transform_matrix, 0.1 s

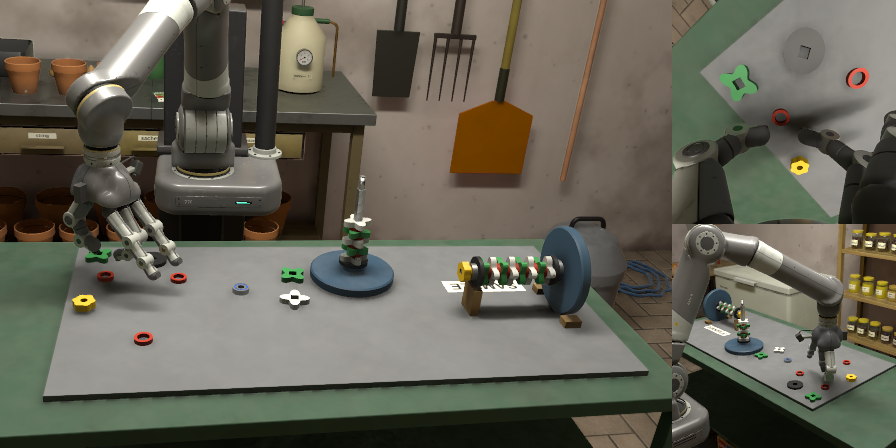R 548 -174 62, 0 1 -100, 57 82 1, 34, tips 0 -29 158, 30 125 156, 0 28 160, -30 125 157. Base. Camera 1807 -28 713, -89 19 -41, 16 98 9
matrix: -0.820 0.573 0.005 0.548 0.573 0.820 0.011 -0.174 0.003 0.012 -1.000 0.062; gripper: 0.034; thumb: 0.000 -0.029 0.158; index: 0.030 0.125 0.156; middle: 0.000 0.028 0.160; ring: -0.030 0.125 0.157
base: 0.000 0.000 0.000

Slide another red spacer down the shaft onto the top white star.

matrix: -0.820 0.573 0.004 0.547 0.573 0.820 0.006 -0.178 0.000 0.007 -1.000 0.062; index: 0.030 0.124 0.156
